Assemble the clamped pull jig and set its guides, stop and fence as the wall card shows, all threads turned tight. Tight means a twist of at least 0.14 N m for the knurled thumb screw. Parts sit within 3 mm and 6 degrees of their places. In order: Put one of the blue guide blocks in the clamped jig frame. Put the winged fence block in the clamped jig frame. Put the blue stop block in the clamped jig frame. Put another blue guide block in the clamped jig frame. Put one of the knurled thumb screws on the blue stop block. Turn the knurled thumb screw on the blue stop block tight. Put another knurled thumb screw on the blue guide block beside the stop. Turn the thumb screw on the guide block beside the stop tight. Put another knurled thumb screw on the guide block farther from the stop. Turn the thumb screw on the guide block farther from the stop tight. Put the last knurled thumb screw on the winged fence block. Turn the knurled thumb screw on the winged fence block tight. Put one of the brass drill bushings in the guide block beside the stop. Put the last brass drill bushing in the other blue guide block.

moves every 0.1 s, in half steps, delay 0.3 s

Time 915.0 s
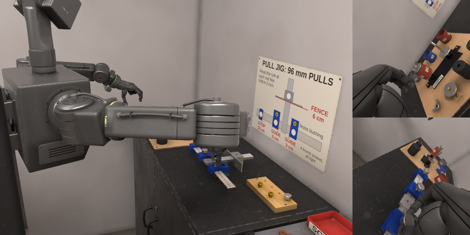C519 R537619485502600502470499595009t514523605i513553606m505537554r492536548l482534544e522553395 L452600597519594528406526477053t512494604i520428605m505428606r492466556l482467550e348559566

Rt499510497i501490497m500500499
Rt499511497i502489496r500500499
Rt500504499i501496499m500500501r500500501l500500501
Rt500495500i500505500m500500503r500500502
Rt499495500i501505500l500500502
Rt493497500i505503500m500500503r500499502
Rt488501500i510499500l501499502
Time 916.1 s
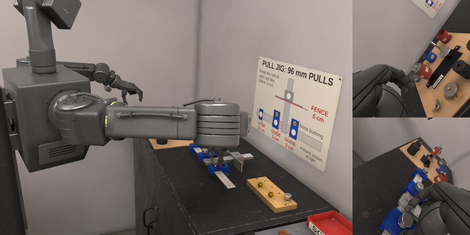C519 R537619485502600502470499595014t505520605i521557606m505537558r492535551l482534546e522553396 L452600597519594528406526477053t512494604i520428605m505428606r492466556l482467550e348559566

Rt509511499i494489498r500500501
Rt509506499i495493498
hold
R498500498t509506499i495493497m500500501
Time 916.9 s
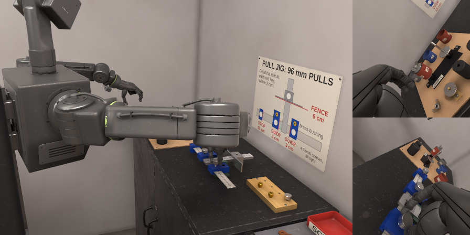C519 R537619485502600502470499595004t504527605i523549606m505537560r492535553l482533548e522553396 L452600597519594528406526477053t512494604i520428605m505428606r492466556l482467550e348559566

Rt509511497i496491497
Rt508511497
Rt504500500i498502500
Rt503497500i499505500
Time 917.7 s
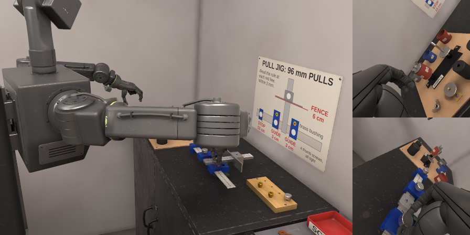C519 R537619485502600502470499595012t515521605i512555606m505537560r492535553l482533548e522553396 L452600597519594528406526477053t512494604i520428605m505428606r492466556l482467550e348559566

Rt488506500i512494500r500500501
Rt495508499i505493499
Rt503510499i498491498
Rt508511498i494489497
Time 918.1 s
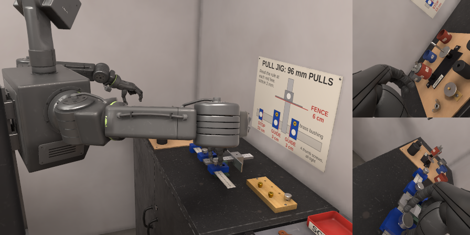C519 R537619485502600502470499595012t503521605i523555606m505537560r492535553l482533548e522553396 L452600597519594528406526477053t512494604i520428605m505428606r492466556l482467550e348559566

Rt509507499
Ri495493498
Rt508505500
Rt509506499i495493498
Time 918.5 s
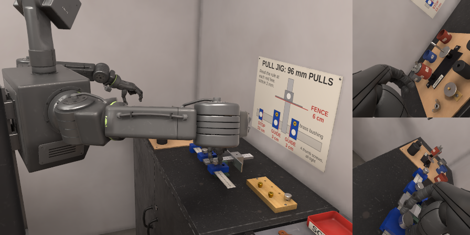C519 R537619485502600502470499595001t503529604i525548605m505537560r492535554l482533549e522553396 L452600597519594528406526477053t512494604i520428605m505428606r492466556l482467550e348559566

Rt510506498i495493497
Rt511507498i494493497
Rt511508497i494492496
Ri495491497
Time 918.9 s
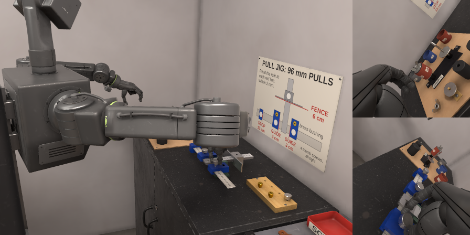C519 R537619485502600502470499595004t505527605i522550606m505537560r492535554l482533549e522553396 L452600597519594528406526477053t512494604i520428605m505428606r492466556l482467550e348559566

Rt508511497i497491497
Rt504500500i497501500
Rt503498500i498503500
Rt503496500i499505500
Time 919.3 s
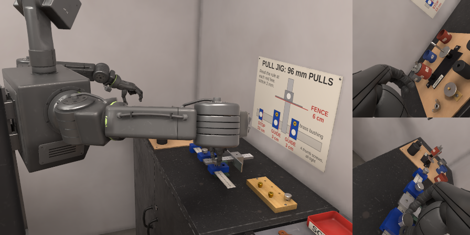C519 R537619485502600502470499595009t511523605i515552606m505537560r492535554l482533549e522553396 L452600597519594528406526477053t512494604i520428605m505428606r492466556l482467550e348559566

Rt500497500i501504500
Rt493498500i507502500
Rt487502500i512498500
Rt486506500i513495500
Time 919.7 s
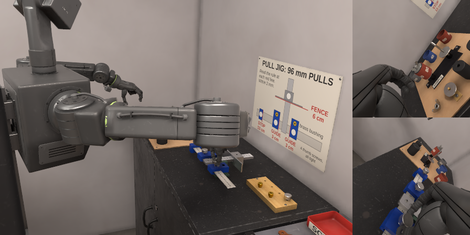C519 R537619485502600502470499595013t515520605i512556606m505537560r492535554l482533549e522553396 L452600597519594528406526477053t512494604i520428605m505428606r492466556l482467550e348559566

Rt492507500i508493500
Rt500509499i501492499
Rt506511499i495489498
Rt508511499i493489497
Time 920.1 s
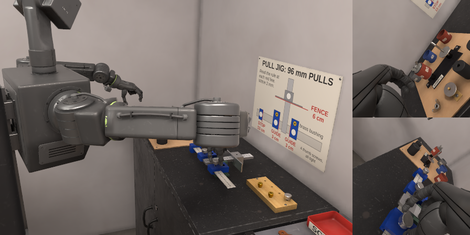C519 R537619485502600502470499595010t501522605i526554606m505537560r492535554l482533549e522553396 L452600597519594528406526477053t512494604i520428605m505428606r492466556l482467550e348559566

Rt508506500i495493498
Rt508505499i495493497
Rt509505498i495493497
Rt510506498i495493497
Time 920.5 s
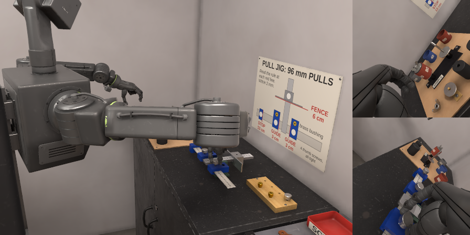C519 R537619485502600502470499595001t502529605i525548606m505537560r492535554l482533549e522553396 L452600597519594528406526477053t512494604i520428605m505428606r492466556l482467550e348559566

Rt510507498i494493497
Rt510508498i494492497
Rt510509497
Ri497491497
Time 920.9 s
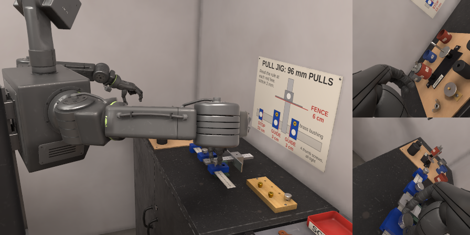C519 R537619485502600502470499595005t506526605i521551606m505537560r492535554l482533549e522553396 L452600598519594528406526477053t512494604i520428605m505428606r492466556l482467550e348559566

Rt507511497
Rt503499500i498502500
Rt502496500i498505500
Rt501496500i499505500
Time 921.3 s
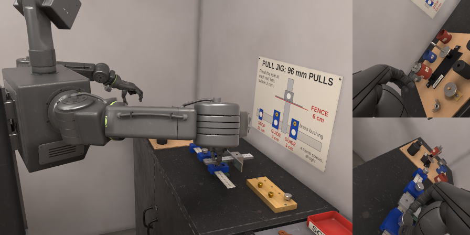C519 R537619485502600502470499595009t513523605i514552606m505537560r492535554l482533549e522553396 L452600597519594528406526477053t512494604i520428605m505428606r492466556l482467550e348559566

Rt495497500i504503500
Rt489501500i510500500
Rt486504500i514496500
Rt489507499i510494499
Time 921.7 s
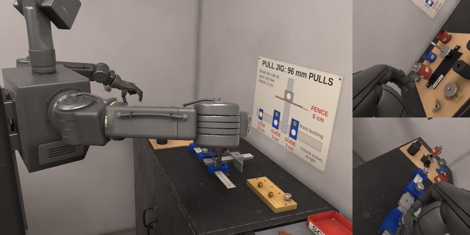C519 R537619485502600502470499595014t515520605i512557606m505537560r492535554l482533549e522553396 L452600597519594528406526477053t512494604i520428605m505428606r492466556l482467550e348559566

Rt497508499i504492499
Rt504510499i497490498
Rt508511499i494489497
Rt509506500i495492498
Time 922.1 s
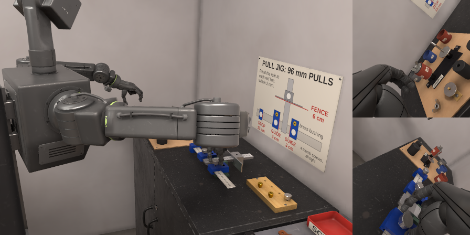C519 R537619485502600502470499595008t500524605i527553606m505537560r492535554l482533549e522553396 L452600597519594528406526477053t512494604i520428605m505428606r492466556l482467550e348559566

Ri495493498
Rt509506499i495493498
Rt509506498i494493497
Rt509507498i494493497
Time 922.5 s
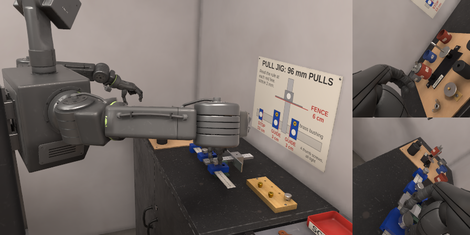C519 R537619485502600502470499595002t503528605i524548605m505537560r492535554l482533549e522553396 L452600597519594528406526477053t512494604i520428605m505428606r492466556l482467550e348559566

Rt510508497i494493496
Rt510509497i495492496
Rt509510497i496491497
Rt508510497
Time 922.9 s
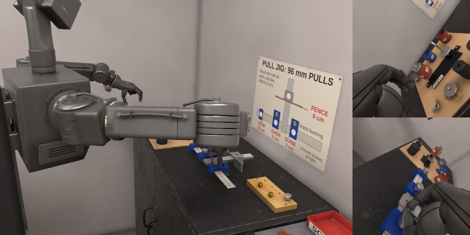C519 R537619485502600502470499595006t507525605i519551606m505537560r492535554l482533549e522553396 L452600598519594528406526477053t512494604i520428605m505428606r492466556l482467550e348559566

Rt504499500i498501500
Rt503496500i499504500
Rt502495500i499505500
Rt498497500i502503500
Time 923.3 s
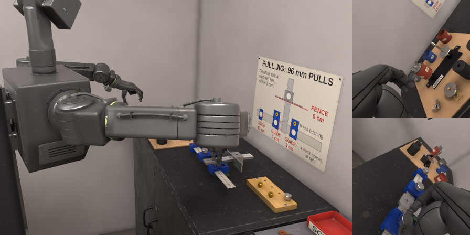C519 R537619485502600502470499595008t514524605i513553606m505537560r492535554l482533549e522553396 L452600597519594528406526477053t512494604i520428605m505428606r492466556l482467550e348559566

Rt491499500i508501500
R500500498t486503500i512497500
Rt486506500i512494500
Rt493508500i506493500
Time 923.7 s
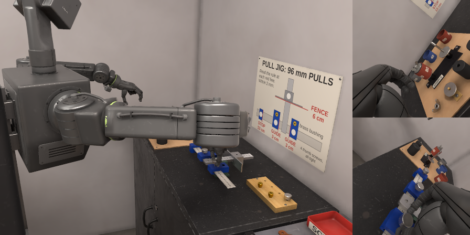C519 R537619485502600502470499595015t514519605i514558606m505537560r492535554l482533549e522553396 L452600597519594528406526477053t512494604i520428605m505428606r492466556l482467550e348559566

Rt501509500i499491499
Rt507511499i494489498
Rt508510498i494490497
Rt508505499i496494498
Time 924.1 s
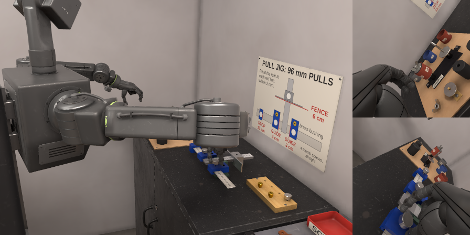C519 R537619485502600502470499595006t500525605i527551606m505537560r492535554l482533549e522553396 L452600597519594528406526477053t512494604i520428605m505428606r492466556l482467550e348559566

Ri496494497
Rt508505499i495494497
Rt509506498i495494497
Rt510507498i495493497
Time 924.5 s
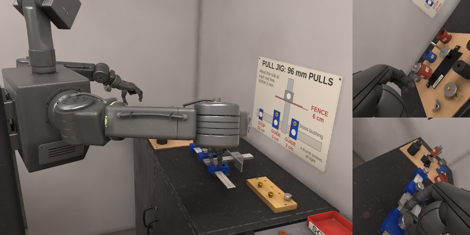C519 R537619485502600502470499595001t504529605i523548606m505537560r492535554l482533549e522553396 L452600597519594528406526477053t512494604i520428605m505428606r492466556l482467550e348559566

Rt510508497i495492497
Rt510509497i495492497
Ri496491497
hold
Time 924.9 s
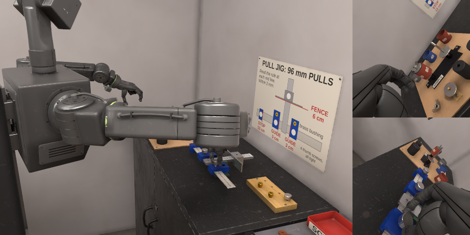C519 R537619485502600502470499595006t508525605i519551606m505537560r492535554l482533549e522553396 L452600597519594528406526477053t512494604i520428605m505428606r492466556l482467550e348559566

Rt503498500i498503500
Rt502496500i499506500
Rt500496500i500505500
Rt494498500i505503500
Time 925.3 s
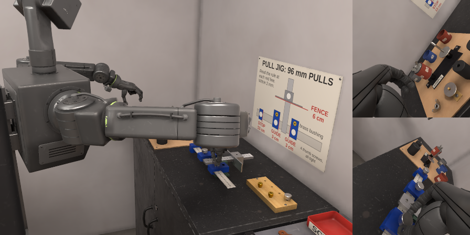C519 R537619485502600502470499595009t514523605i513553606m505537560r492535554l482533549e522553396 L452600597519594528406526477053t512494604i520428605m505428606r492466556l482467550e348559566

Rt488501500i511499500
Rt486505500i514495500
Rt490507500i509493500
Rt498508499i502492499
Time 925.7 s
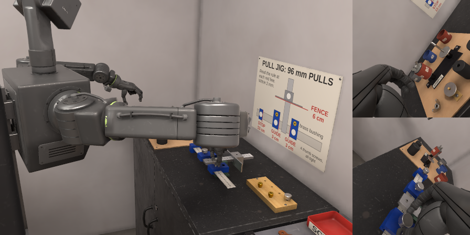C519 R537619485502600502470499595015t514520605i514558606m505537560r492535554l482533549e522553396 L452600597519594528406526477053t512494604i520428605m505428606r492466556l482467550e348559566

Rt505510499i496490498
Rt508511498i494489497
Rt509506500i495492498
Rt508505499
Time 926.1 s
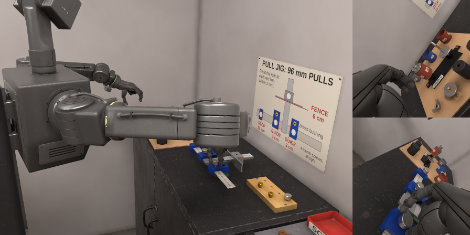C519 R537619485502600502470499595003t501527605i526550605m505537560r492535554l482533549e522553396 L452600597519594528406526477053t512494604i520428605m505428606r492466556l482467550e348559566

Rt509505499i495493497
Rt509506498i494493497
Rt510507498i494493497
Rt510508498i494492497
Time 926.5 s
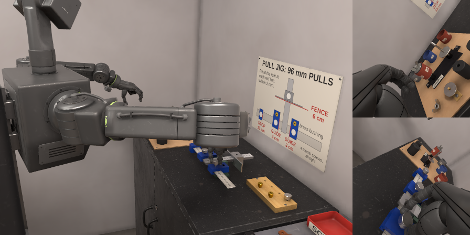C519 R537619485502600502470499595003t504528605i524549606m505537560r492535554l482533549e522553396 L452600597519594528406526477053t512494604i520428605m505428606r492466556l482467550e348559566

Rt510509497i495492496
Rt509510497i495491497
hold
Rt504499500i498502500
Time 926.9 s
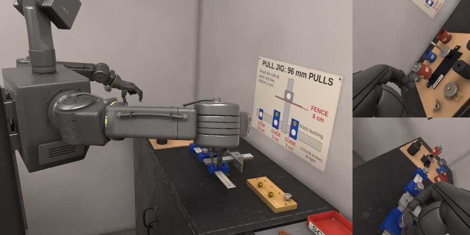C519 R537619485502600502470499595007t509524605i518552606m505537560r492535554l482533549e522553396 L452600597519594528406526477053t512494604i520428605m505428606r492466556l482467550e348559566

Rt502496500i499504500
Rt501495500i499505500
Rt496497500i503503500
Rt490500500i509500500
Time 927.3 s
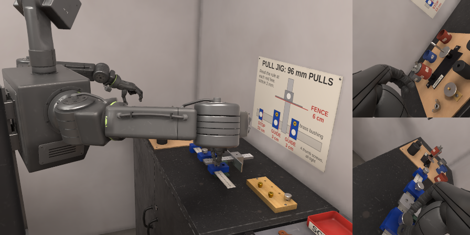C519 R537619485502600502470499595010t514523605i513554606m505537560r492535554l482533549e522553396 L452600597519594528406526477053t512494604i520428605m505428606r492466556l482467550e348559566

Rt486504500i513496500
Rt488506500i512494500
Rt495508499i505493499
Rt503510499i498491498
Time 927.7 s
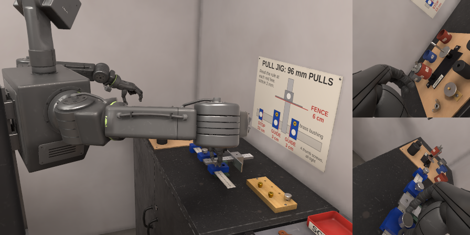C519 R537619485502600502470499595015t508520605i519557606m505537560r492535554l482533549e522553396 L452600597519594528406526477053t512494604i520428605m505428606r492466556l482467550e348559566

Rt508511498i494489497
Rt509507500
Ri495493498
Rt509505499
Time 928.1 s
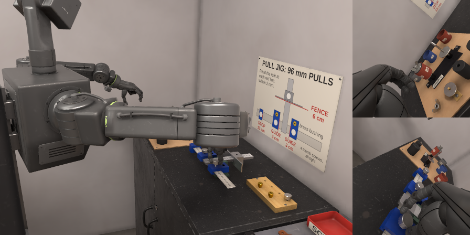C519 R537619485502600502470499595002t502528604i525549605m505537560r492535554l482533549e522553396 L452600597519594528406526477053t512494604i520428605m505428606r492466556l482467550e348559566

Ri495493497
Rt509507498i494493497
Rt510507498i494493497
Ri494492497
